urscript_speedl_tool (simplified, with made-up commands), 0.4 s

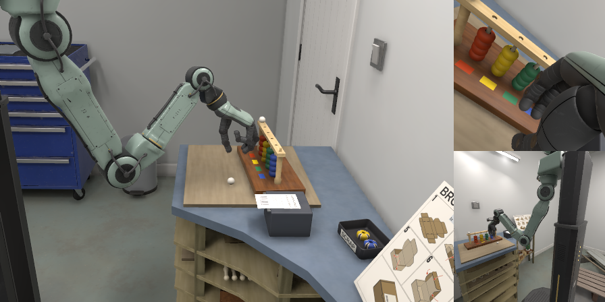R 51 530 1269, 1 100 0, 99 -1 14, 32, tips 19 31 148, 31 81 149, 8 81 149, -13 48 79. Base. Camera 1474, 1 39 92, 100 -4 0

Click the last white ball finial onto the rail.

speedl(in_tool([-0.079, -0.052, 0.131, 0.00, 0.00, 0.00]), a=5)
rq_move(185)
set_thumb([0.000, 0.000, 0.000])
set_index([0.000, 0.000, 0.000])
set_middle([0.000, 0.000, 0.000])
set_ring([0.000, 0.000, 0.000])
set_base([0.000, 0.000, 0.000])
